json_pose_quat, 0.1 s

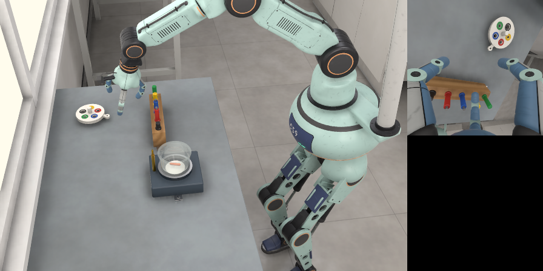R 607 -265 148, 16 -27 -95, -43 -88 18, 98, tips 0 -61 146, 48 27 147, -48 27 147. Base. Camera 866 1035 1109, -30 -69 -66, -92 39 0
{"arm": {"position": [0.607, -0.265, 0.148], "rotation": [0.117, 0.964, -0.211, 0.108], "gripper": 0.098, "thumb": [0.000, -0.061, 0.146], "index": [0.048, 0.027, 0.147], "middle": [-0.048, 0.027, 0.147]}, "base": [0.000, 0.000, 0.000]}

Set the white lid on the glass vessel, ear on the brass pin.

{"arm": {"position": [0.628, -0.292, 0.135], "rotation": [0.159, 0.950, -0.224, 0.148], "gripper": 0.080, "thumb": [0.000, -0.053, 0.146], "index": [0.038, 0.022, 0.147], "middle": [-0.038, 0.021, 0.147]}}
